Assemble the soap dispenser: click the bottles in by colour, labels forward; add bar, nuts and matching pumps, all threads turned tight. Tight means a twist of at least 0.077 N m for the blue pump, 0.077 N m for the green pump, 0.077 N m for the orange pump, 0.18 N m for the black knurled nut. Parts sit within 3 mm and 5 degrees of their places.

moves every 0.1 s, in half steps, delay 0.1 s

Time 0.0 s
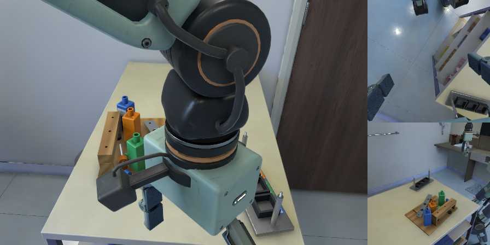C535 R506591304501600500432500573138e434478278

hold
B505501500
B518503500
B533505500
B543507500
B541507500
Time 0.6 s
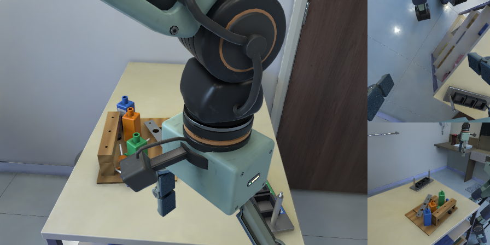C535 R514591314501600501432500573138e441478287

B530505500
B513502501
hold
hold
hold
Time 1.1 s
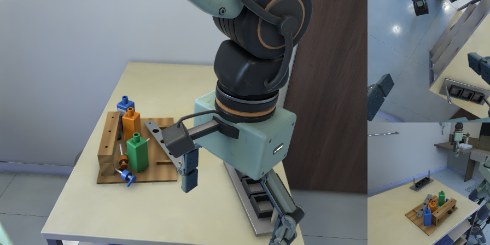C535 R518591320501600500431500573138e446478294

hold
hold
R495502511500506500460
R489508525500512500460
R476514549500522500460
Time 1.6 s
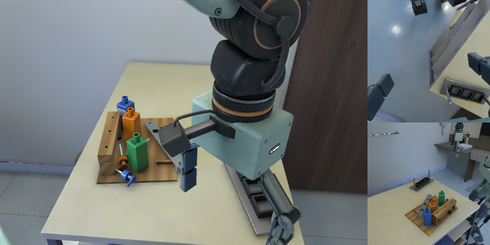C535 R517592324501600500436500577127e446478294

R466520569500532500460
R455526589500542500460
R449530603500548500460
R446532610501550502465
R449530611503552500500
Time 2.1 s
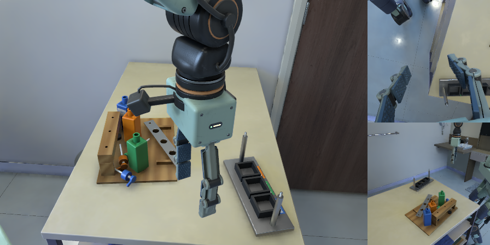C535 R505599347500600499468501595063e451479300

R448530609503552500500
R444532611502552499500
R446532613502552499500
R447530612503552500500
R447532612503554500500
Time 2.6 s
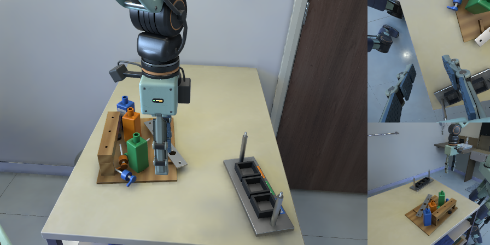C535 R491607377501600499516500599057e458483317

R447532612503554500500
R448532609503552500500
R449530608503552500500
R454526597503546500500
R462522581503538500500
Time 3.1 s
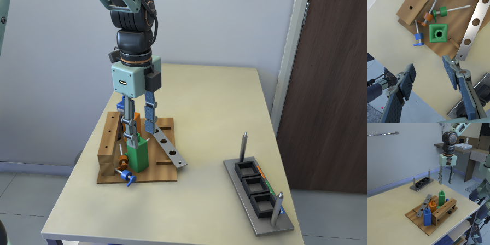C535 R476616408500600500562500579057e459492339

R474516556503526500500
R485510533502516499500
R496502515502508499500
R499500506
hold
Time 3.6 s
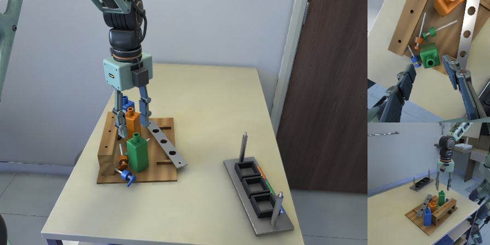C535 R473618415500600500570500571057e457496345

hold
R504514499
R507534500500498500500
R506556501
R501568502
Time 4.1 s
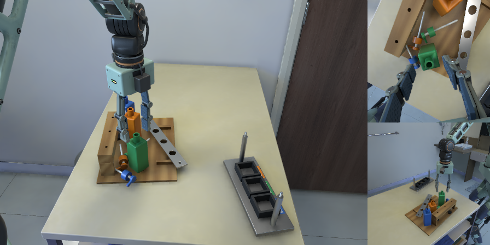C535 R474626415500600500569500572057e458499348

R500562500
R499544498
R499522498
R500506500
hold
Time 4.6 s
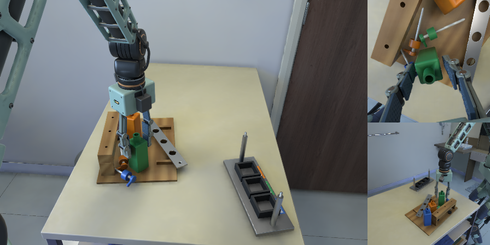C535 R474634415500600500569500572057e459503353

R500500500502500499473
hold
hold
hold
hold
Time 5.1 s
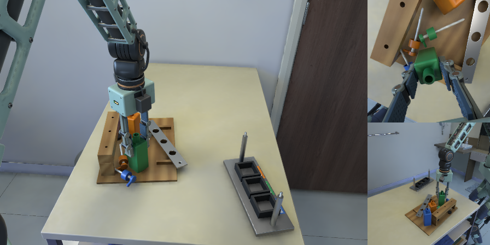C535 R474634415501600501569499572040e459503353

hold
hold
hold
R500488500
R504474499
R516462496500506500500
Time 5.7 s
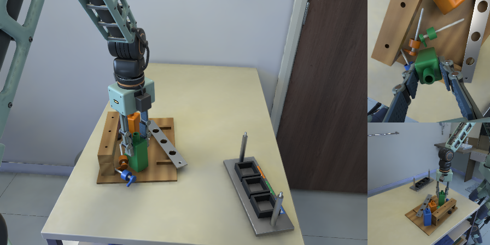C535 R474632415501600501569499572040e459502352

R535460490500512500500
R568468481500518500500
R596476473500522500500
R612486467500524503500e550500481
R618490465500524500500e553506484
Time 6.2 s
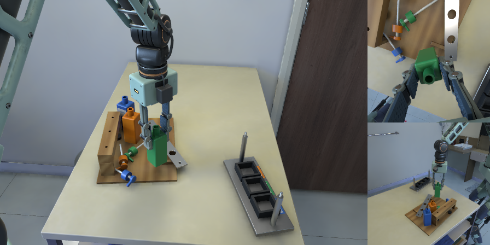C535 R494624409500600501581499559040e466499346

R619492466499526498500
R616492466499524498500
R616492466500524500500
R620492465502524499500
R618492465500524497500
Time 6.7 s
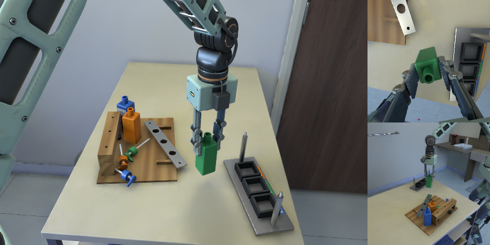C535 R529622398500600501593499537030e479503343

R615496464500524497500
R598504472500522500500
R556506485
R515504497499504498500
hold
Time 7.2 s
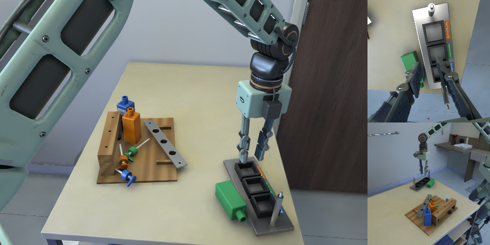C535 R545623393500600500597500525030e488509343

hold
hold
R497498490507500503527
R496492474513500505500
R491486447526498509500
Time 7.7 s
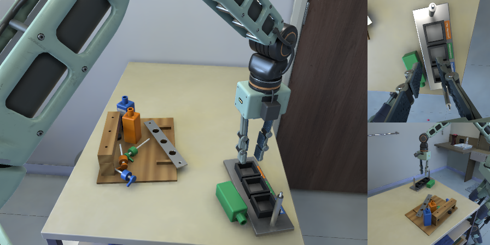C535 R545622390498600507597500525046e488506339

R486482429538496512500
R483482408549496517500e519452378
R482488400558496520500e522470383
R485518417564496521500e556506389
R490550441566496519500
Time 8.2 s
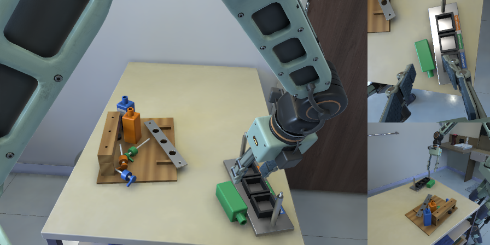C535 R540620368485586548596500529057e495497310

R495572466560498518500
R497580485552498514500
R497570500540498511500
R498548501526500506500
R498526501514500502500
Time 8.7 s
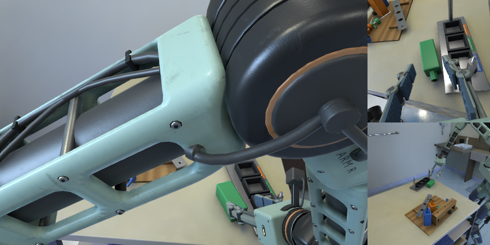C535 R540638364476557579595499530057e519522289

R498510501
hold
hold
hold
R499506508
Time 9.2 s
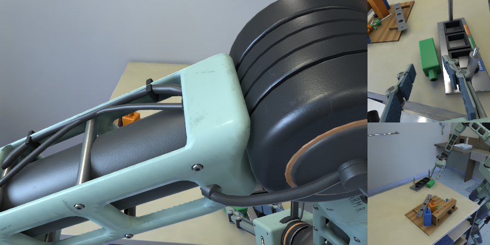C535 R540640364475555580595498531057e520524288

R497512520
R491522536
R486528542
R487524537
R493516525
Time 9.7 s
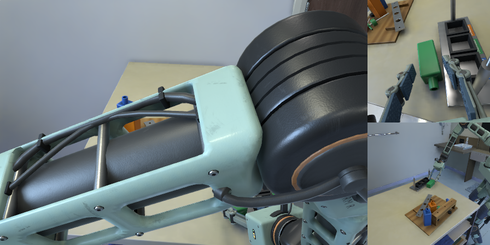C535 R537645373475555580595498531057e523529292

R497508512
R498502504
hold
R500500500500500500473
hold
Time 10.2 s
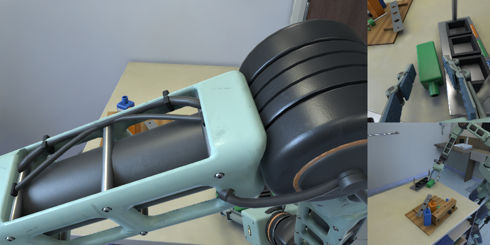C535 R537646374475555580595498531049e523529293

hold
hold
hold
hold
hold
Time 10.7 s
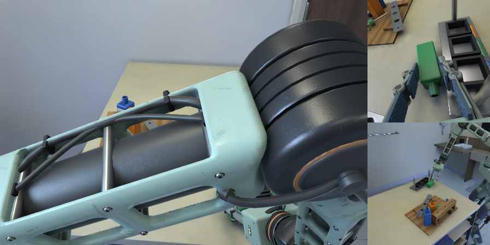C535 R537646374475555580595499531040e523530293

hold
R500486500
R500470500494500499500
R500450500475500496500
R500438500454500491500
R503434505439502487500
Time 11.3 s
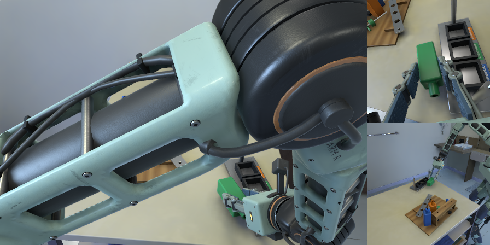C535 R537635374478573565595502530039e513514301

R508434511433502486500e381402612
R515442524432502485500e397440603
R522458538431504483500e426480602
R531472549432504480500e451516609
R535486556433504479500e469550621
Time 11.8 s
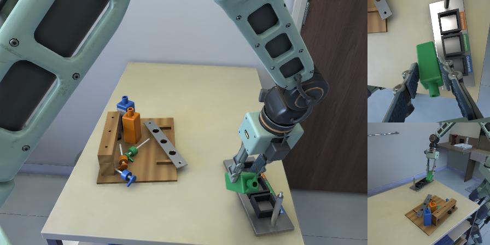C535 R541624382490598515596505526039e491502330

R538496559436506479500
R536500560439504480500
R528506549447502481500
R520514538454502484500
R518516529460502485500
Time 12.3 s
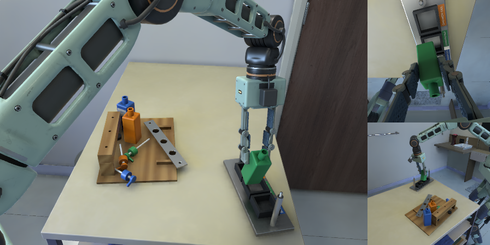C535 R549624396506591460598502520040e488530361

R511518519466502487500
R504518509476500490500
R501510502488500497500
R500504500
R502500499500500500500
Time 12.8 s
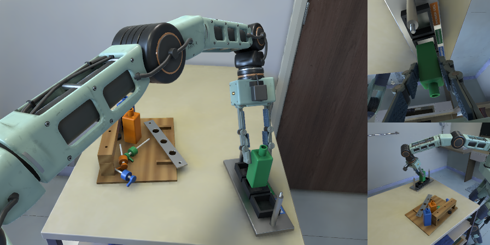C535 R550627398511584447598500519040e489552368

hold
R500500500
R500508500499498498500
R500516500
R498522501
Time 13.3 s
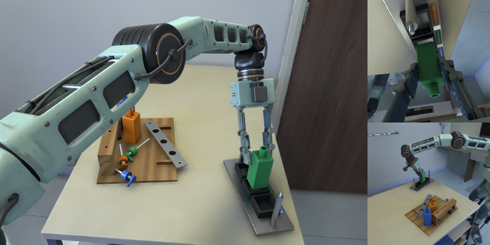C535 R550630398512584447598499520041e489552368

R500524500500498500500
R500522500
R500518500
hold
hold
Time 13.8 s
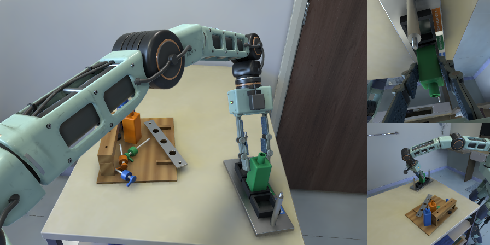C535 R550633398512584446598499521041e489554369

hold
R500506500501500502510
R500506500501500502509
hold
R500500500
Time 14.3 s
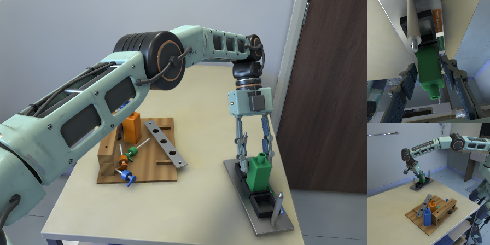C535 R550634398512584447598499521050e489555369

hold
hold
R499488506
R498476514502500499500
R497464520507500500500
R496454518514502502500
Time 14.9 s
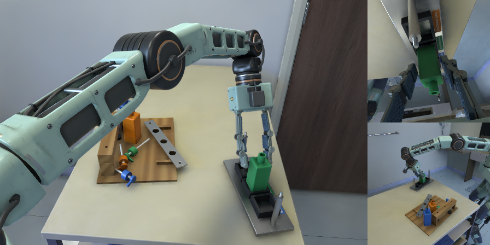C535 R550630401512585449598499521050e488553369

R499454506523502505500
R503460493535502507500
R503462483541500510500
R507466468550502511500
R508472460551502510507
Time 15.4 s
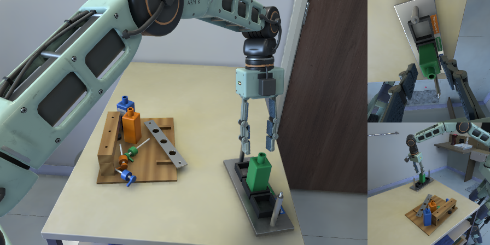C535 R551619398505598479598499519050e488522355

R506482461540502508500
R504492475525500507500
R502500489511500505500
hold
hold
